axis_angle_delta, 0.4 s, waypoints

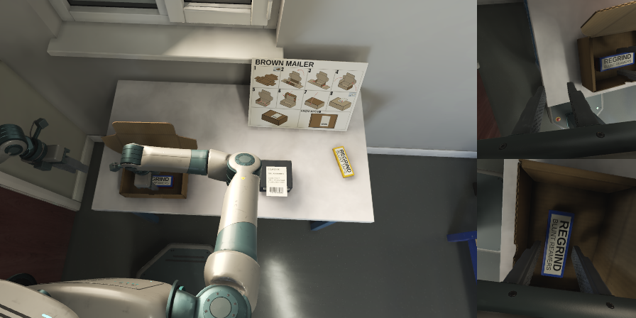R 474 65 846, 0 0 -100, 100 2 0, 57. L 471 306 961, 0 -24 -97, 0 -97 24, 40. Base. Camera 177 -262 1969, 33 1 -94, 4 -100 0

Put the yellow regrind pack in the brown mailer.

right position: 0.2 -6.0 6.0; rotation: 0.09 -0.33 -0.94 6.4
left position: 0.0 0.0 0.0
base: 0.0 0.0 0.1
